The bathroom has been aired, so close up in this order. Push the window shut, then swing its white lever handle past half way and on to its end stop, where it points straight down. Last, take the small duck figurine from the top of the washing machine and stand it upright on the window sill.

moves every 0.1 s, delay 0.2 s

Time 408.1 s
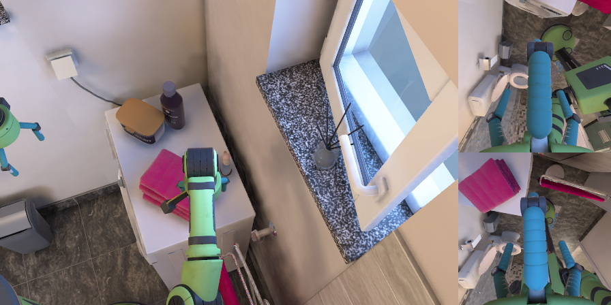C563 R490756341500600500591500459102e489718274 L382726361500600500591500459102e339705319

hold
R500497500 L500497500
R500491500e500491500 L500491500e500491500
R500481500e500482500 L500481500e501482500
R500472500e499474501 L500473500e502475500
R500469499e498473501 L500469499e504472498
R500471500e499474501 L500471499e503473499
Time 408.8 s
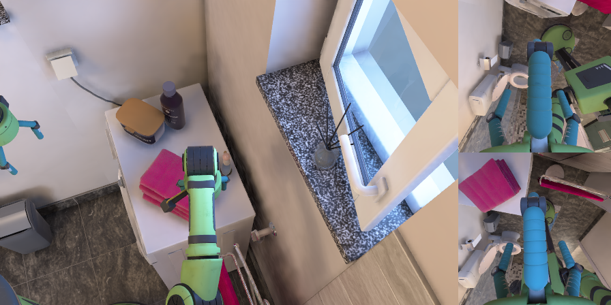C563 R490753341500600500591500459102e488716274 L382724361500600500591500459102e340702319

R500474500e500474500 L500473500e501473499
R500479501e502475499 L500478501e496475501
R500486501e503480498 L500486501e494481501
R500494500 Le495490501
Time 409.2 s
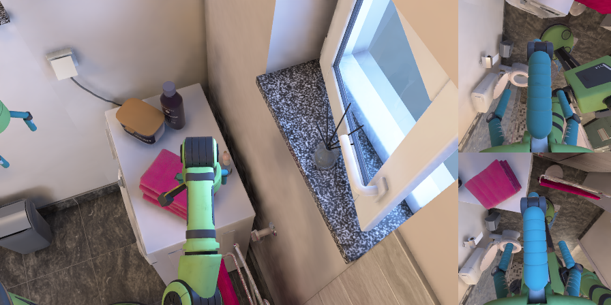C563 R490743341500600500591500459102e488707274 L382713361500600500591500459102e341693318

hold
L500500500
hold
hold
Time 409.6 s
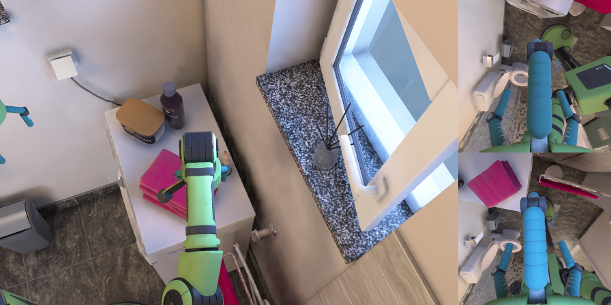C563 R490739341500600500591500459102e489702274 L382710361500600500591500459102e339688319

R506492498503501496495
R512484496507502492487e505496486
R520475493511504487500e506493477
R524470491513505485492e507492474
